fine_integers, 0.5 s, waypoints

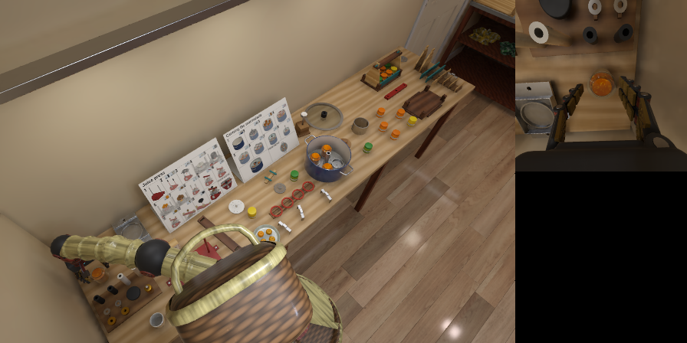R 716 450 81, 0 0 -100, 7 100 0, 75. Base. Camera -64 242 1435, 42 -39 -82, -68 -73 0
71574,45043,8091,-1096,-31396,-3,7545,0,0,0

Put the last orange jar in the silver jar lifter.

71598,45033,6974,-1099,-31439,-59,7545,-2,3,0
